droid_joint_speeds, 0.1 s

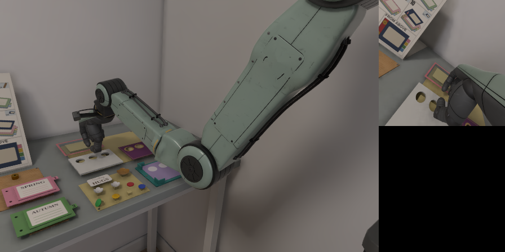R joints -13 21 88 -7 -72 10, 712 144 33, 3 0 -100, 100 6 3, 9, tips 22 36 128, 24 77 130, 8 52 90, -13 49 80. Torso joints 685. Base. Camera -110 393 461, 72 -58 -37, -60 -80 8

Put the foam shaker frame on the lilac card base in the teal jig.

[0.00, -0.01, -0.06, 0.00, 0.07, 0.01, 0.92, 0.000, 0.000, 0.000, 0.000, 0.000, 0.000, 0.000, 0.000, 0.000, 0.000, 0.000, 0.000, 0.000, 0.000, 0.000, 0.00]
